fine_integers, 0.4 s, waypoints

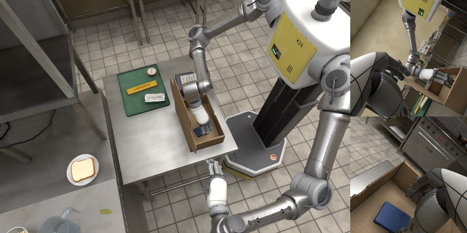R 487 25 75, 0 0 -100, -15 99 0, 64, tips 12 11 134, 25 91 135, 7 91 135, -12 92 131. L 599 323 276, 10 -67 -74, 48 68 -55, 92, tips 10 3 134, 25 -106 135, 6 -106 135, -11 -106 131. Base. Camera 759 502 1190, -12 -46 -88, -94 34 -5
48662,2521,7513,-2296,31319,17,6427,1205,1091,13432,2509,9139,13515,661,9138,13538,-1150,9191,13126,59911,32291,27632,6305,26280,-9778,9245,981,310,13386,2475,-10552,13547,647,-10558,13526,-1129,-10615,13126,0,0,0

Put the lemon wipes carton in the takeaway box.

48532,2418,3537,-2152,31349,0,5804,1255,1541,13432,2509,8739,13515,662,8788,13538,-1150,8841,13126,59909,32289,27639,6306,26294,-9765,9228,996,313,13389,2474,-10549,13549,647,-10542,13526,-1129,-10609,13130,13,-23,-4
